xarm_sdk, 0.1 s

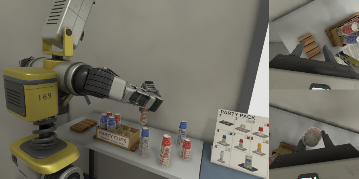R 633 -107 160, 33 24 -91, 59 -81 0, 48. L 417 227 198, 34 -23 -91, -57 -82 0, 63. Base. Camera -374 -617 555, 84 50 -22, 52 -85 7
right.set_servo_cartesian([632.8, -107.1, 160.0, -179.9, -23.9, 36.2])
right.set_gripper_position(374)
left.set_servo_cartesian([416.8, 227.3, 198.1, 180.0, -24.2, -34.8])
left.set_gripper_position(487)
base.move(0.0, 0.0, 0.0)

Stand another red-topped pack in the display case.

right.set_servo_cartesian([606.9, -104.4, 199.9, -179.9, -23.9, 37.1])
right.set_gripper_position(344)
left.set_servo_cartesian([416.8, 227.1, 198.3, 180.0, -24.2, -34.8])
base.move(-0.2, 0.0, 0.0)
